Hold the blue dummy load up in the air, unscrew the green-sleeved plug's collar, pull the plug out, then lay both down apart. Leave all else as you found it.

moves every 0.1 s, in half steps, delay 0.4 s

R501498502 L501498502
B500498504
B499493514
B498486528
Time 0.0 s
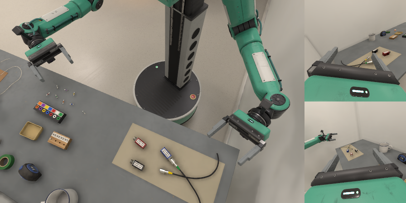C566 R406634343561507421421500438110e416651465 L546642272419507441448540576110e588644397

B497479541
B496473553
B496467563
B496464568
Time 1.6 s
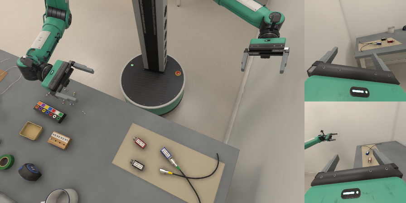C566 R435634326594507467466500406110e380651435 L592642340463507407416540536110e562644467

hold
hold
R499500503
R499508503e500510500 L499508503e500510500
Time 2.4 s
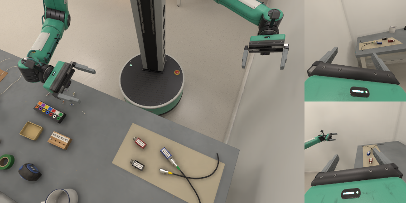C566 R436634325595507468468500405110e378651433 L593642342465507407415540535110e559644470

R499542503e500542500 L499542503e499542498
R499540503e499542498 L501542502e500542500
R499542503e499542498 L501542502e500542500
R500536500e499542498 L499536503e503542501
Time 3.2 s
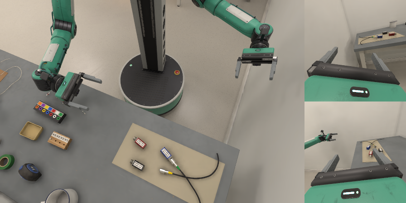C566 R436653325595507468468500405110e379667433 L593661342465507407415539535110e559660470

hold
hold
R512498493502502503500 L489490492501504497500
R529494482504504507500 L473480481503512494500
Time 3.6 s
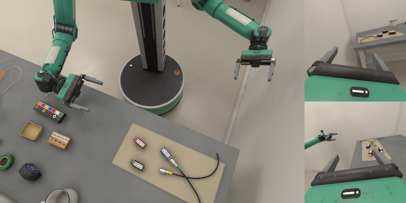C566 R436654325594507468468500405110e378672433 L593663342465507407415540535110e559665470

R555490462507508512500 L450462459507522487500
R576490448513514518500 L431446442510530481500
R589492438514516522500e527490430 L420440435511534478500
R589494438515516523460e537488422 L418438436510534476460
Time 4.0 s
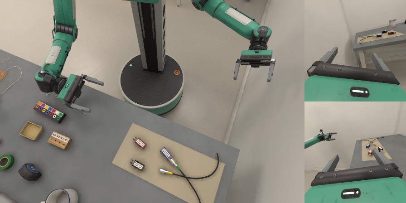C566 R438655324594509467467501406110e378672432 L591662341463508408416540537110e560665470

R589496438515516523460e544484418 L418436436510536476460
R585500439516518525460e550478417 L419436438511536478460
R585506439517520527463e560474416 L419436438511534478460
R585512439516520528500e569470418 L420438439509534479467
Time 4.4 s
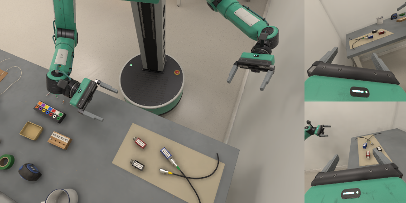C566 R455653312589524461458505409109e382670421 L576651329445520419433548557110e578662463

R583518440517520530500e578466417 L419436438509536479500
R578522443519522530500 L423436440509534479500
R567526451518520529500 L434444448509530479500
R557528459516518525500 L441448455506528483500
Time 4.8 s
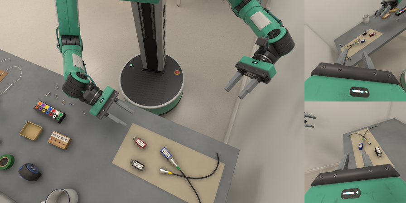C566 R474654299577545454446507416041e393666403 L559639315431536437459552575038e603654440

R549530465515518523500e554452445 L446454461506524485500e521412387
R542530469514516522500e537444443 L450456464507522487500
R535532473512514521500e529440445 L457458464507520487500e480462399
R527530478510512517500e529446454 L462464469503518489500e461494410
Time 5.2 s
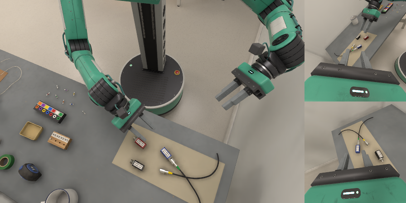C566 R490660286559566453434505425041e409658387 L544627302425551458486550586036e618637407

R519520485509510511500e525458467 L469472478503514494500e463504434
R508510493506506506500e516474480 L481482490503508496500
R503502501502502503500
hold
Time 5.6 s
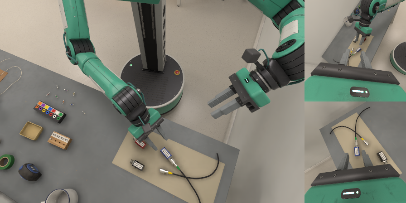C566 R500667280542579455425501433041e417647376 L534619294426561473505546589036e620623385

hold
hold
hold
R499496503
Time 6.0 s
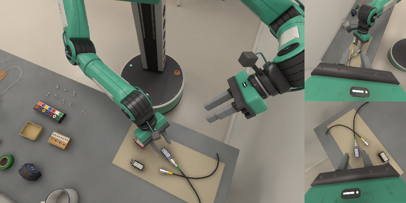C566 R502669278537582456423500436041e421641371 L531616291426563477511545589036e615623375

L496496505
R498496505
hold
hold
hold
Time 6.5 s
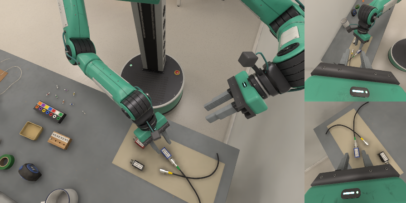C566 R502669278537582456423500436041e421641371 L531616291426563477511545589036e615623375

R501508497e500488491
R505522493e496478484
R505538488500502500500e496474481
R504550491e497476483
R502556492e503484489
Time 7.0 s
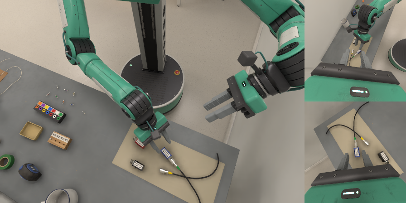C566 R502669278537582456423500436041e420641371 L531616291426563477511545589036e615623375

R500556496e512496498
R500546500e516504505
R499538503
R499524503
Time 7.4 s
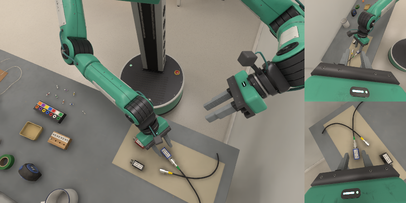C566 R504677276536582456423500437041e419637368 L531616291426563477511545589036e615623375

R499514503
hold
hold
hold
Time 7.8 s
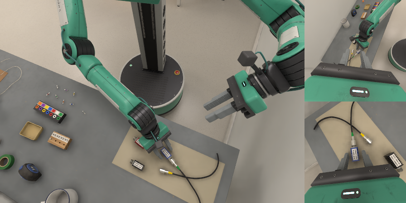C566 R504688275536582456423500437041e421637368 L531616291426563477511545589036e615623375

hold
R497498502500500500460
R497498502500500500460
R499496503498502501460
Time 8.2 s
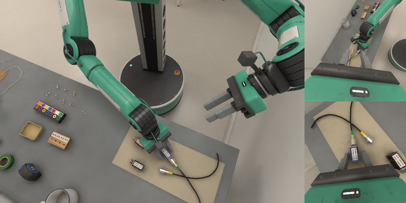C566 R504690275536582456423500437041e422638369 L531616291426563477511545589036e615623375

R499496503
R499496503499500498500
hold
L500498504
R499486503500500500500 L506498503
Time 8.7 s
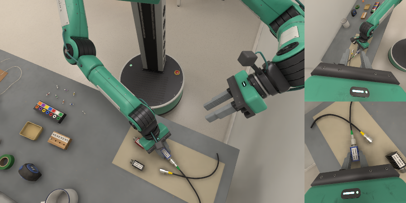C566 R504690275536582455422500437024e421638369 L531616291426563477511545589036e615623375

R497472504 L510496501
R494448506 L504496503
R488426507500498500500 L489496504
R480408509497488502500 L473496506
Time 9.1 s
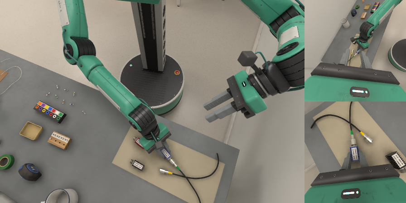C566 R504690275536582455422500437024e421638369 L531616291426563477511545589036e615623375

R467402511493478504500 L460496506
R455402514491472505500 L446498510
R445410517491468505500 L434498509
R434416521491468505500 L424498511
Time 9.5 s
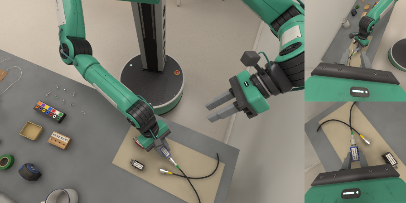C566 R503680275536582455423500437024e417635367 L531616291426563477511545589036e615623376

R425424522491468505500e426480503 L413498512
R415432525491470505500 L404500513
R412442527493472504500 L398502511
R407450527493472504500 L393504510
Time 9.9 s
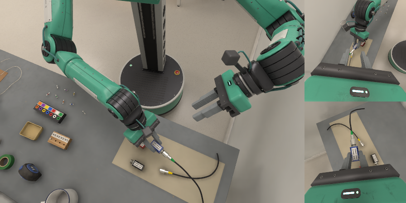C566 R494660278542580458436493423024e403630364 L521616292426563477511545589036e611625371

R403456527493472504500 L389506510
R398462527493474504500 L387508511
R398466527493476504500 L386512509
R399472529493478504500 L385518507
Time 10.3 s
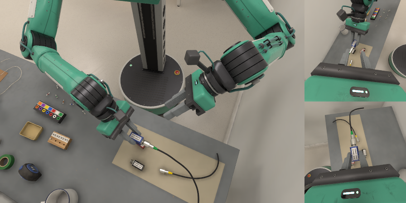C566 R477646282547579462454485412024e386625366 L501617294426563477511545589036e600629361

R399476529495480503500e437494540 L383522504
R406482525497482502500 L391526502
R419486523497484502500 L405528498
R443490516497490502500 L430522498
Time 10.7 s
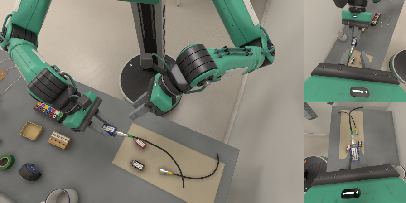C566 R456638287552579467472479406024e368622372 L477619295426563477511545589036e583634351

R465492511498494501500 L453516499
R487496505 L479508500
hold
hold
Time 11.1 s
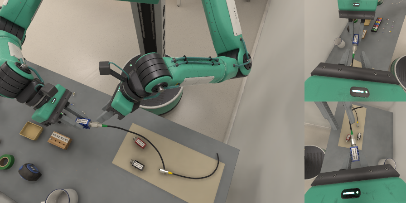C566 R436634292554579471486475404024e356620381 L454625295426563477511545589036e565638345

hold
R499498503
hold
hold
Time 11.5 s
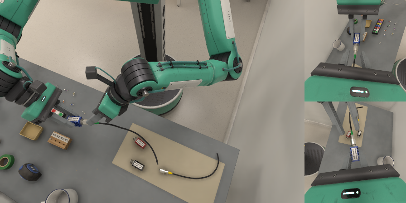C566 R432633293555579472488474404024e353619383 L447627295426563477511545589036e560639344

L504498503
hold
hold
hold
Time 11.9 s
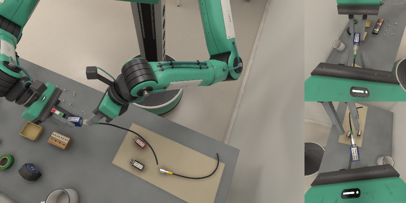C566 R431633293555579472488474404024e353619383 L447627295426563477511545589036e560640344

L491508500
L483518498
L474526494
L471528493499498498500
L476522495
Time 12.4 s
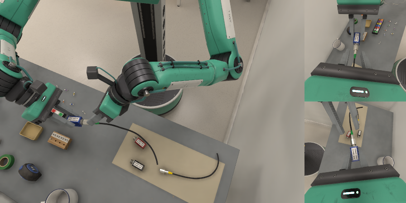C566 R432633293554579472488474404024e353619383 L448627295426563477511545589036e560640344

L486512499
R502496503 L494504501
L499500503498500501464
hold
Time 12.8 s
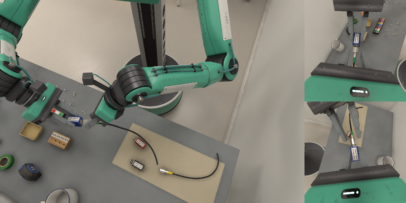C566 R432633293554579472488474404024e353619383 L443632293426563477510545589036e556641345

hold
hold
R501498502497500499500 L501498502503500501500
R501498502491500500500 L501498502511500499500
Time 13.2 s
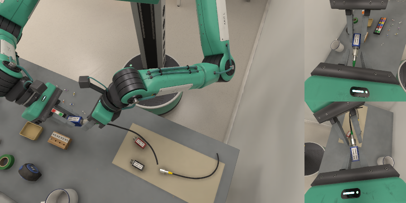C566 R432633293555579472488474404024e353619383 L441634293426563476510545589035e554642345

R501498502482500501500 L502498503521500497500
R499498503468498504500 L501498506541500495500
R499498503455498505500 L499498507559498494500
R501496502447498504500 L499496507567498492500
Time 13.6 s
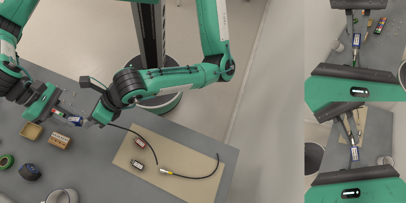C566 R432633293555579472488474404024e353620383 L441634293426563476510545589017e554642345

R501498502447498504500 L499498507567498492500
R503498501448498506500 L501498506568498494500
R503498501448498506500 L501496506568498494500e457474481
R504496503447498504500 L501496506568500494500
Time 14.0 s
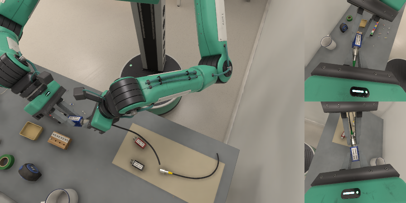C566 R432633293553572455489453413024e349623389 L441635293429570496511518598017e549639342

R504496503447498504500 L499496507565500493500
R504496503447498504500 L498496505567498492500
R506496503450498505500 L499496507565498493500
R506496503464498504500 L500498504548498496500e470482492
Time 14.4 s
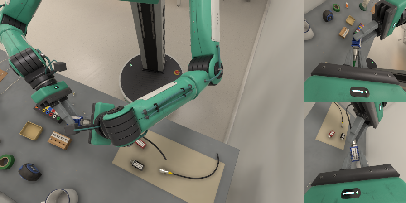C566 R431633293550551430492422438024e346631399 L441634294433567532510466594017e540634337

R506496503476498502500e519530517 L499498503529498498519
L501498502512498498500e495486491
hold
R501498502500500500500
